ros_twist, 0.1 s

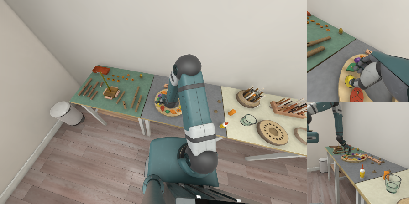R 521 155 57, 5 31 -95, 99 -13 1, 28, tips 15 25 125, 24 67 125, 7 69 126. Base. Camera 9 178 873, 53 4 -85, 7 -100 0

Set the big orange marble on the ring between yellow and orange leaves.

twist: {linear: {x: 0.173, y: -0.086, z: 0.079}, angular: {x: -0.22, y: 0.02, z: 0.03}}
gripper: {position: 0.028}
thumb: {thumb_x: 0.000, thumb_y: 0.000, thumb_z: 0.000}
index: {index_x: 0.000, index_y: 0.009, index_z: 0.000}
middle: {middle_x: 0.000, middle_y: -0.011, middle_z: -0.003}
cmd_vel: {linear: {x: 0.000, y: 0.000}, angular: {z: 0.00}}
